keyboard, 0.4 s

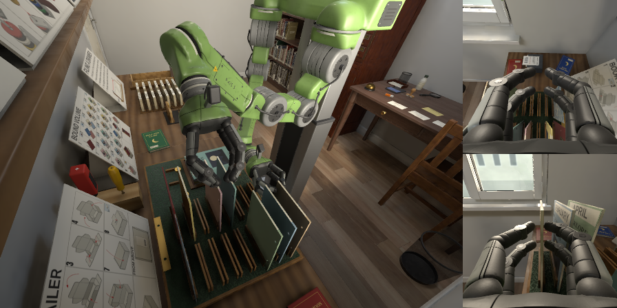R 168 513 417, 40 -1 -92, -92 -2 -40, 14, tips 19 -15 146, 18 15 146, -18 15 147, -18 -14 146. L -4 280 254, 31 64 -70, -92 0 -40, 13, tips 18 15 147, 18 -14 147, -18 -15 146, -18 15 147. Base. Camera 695, 3 66 75, 100 -5 0

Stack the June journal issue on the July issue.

R> d2 s4
